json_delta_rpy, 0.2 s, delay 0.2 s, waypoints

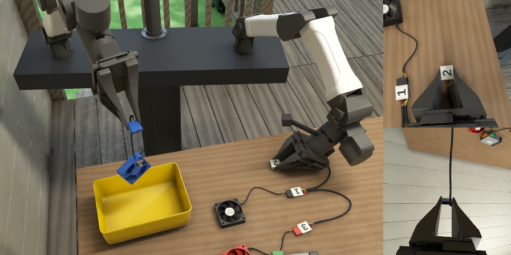R 631 -7 300, 84 41 -36, -44 90 1, 20. L 519 328 15, 5 -56 -83, -100 -9 1, 23. Camera 1116 80 808, -68 3 -74, 4 100 0

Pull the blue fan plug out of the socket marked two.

{"right": {"position": {"x": -0.8, "y": -0.3, "z": -0.5}, "rotation": {"roll": 0.2, "pitch": -0.5, "yaw": 0.0}, "grip": 0.13}, "left": {"position": {"x": 0.8, "y": 0.0, "z": 1.3}, "rotation": {"roll": -0.1, "pitch": 0.4, "yaw": -0.2}, "grip": 0.17}}
